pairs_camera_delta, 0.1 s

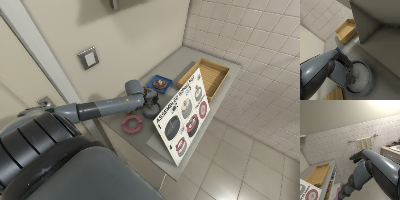R 499 141 296, -24 -18 95, 89 -44 14, 96, tips 17 -13 122, 29 106 123, 6 107 125, -18 107 121. L 7 26 796, -1 65 76, -67 56 -48, 23, tips 17 -27 123, 25 -66 124, 6 -66 124, -13 -40 65. Base. Head 38 49. Camera 695, 0 -65 -76

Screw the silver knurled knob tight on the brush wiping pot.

R: position x=+0 y=+0 z=+1 rotation rx=-0.1 ry=+0.0 rz=+0.0 | L: position x=+0 y=+0 z=+0 rotation rx=-0.5 ry=+15.0 rz=+16.7 grip=-16 thumb thumb_x=+3 thumb_y=-28 thumb_z=-10 index index_x=-1 index_y=+14 index_z=-5 middle middle_x=+0 middle_y=+14 middle_z=-5 ring ring_x=+0 ring_y=+0 ring_z=-3 | base forward=+0 left=+0 turn_left=+0.0
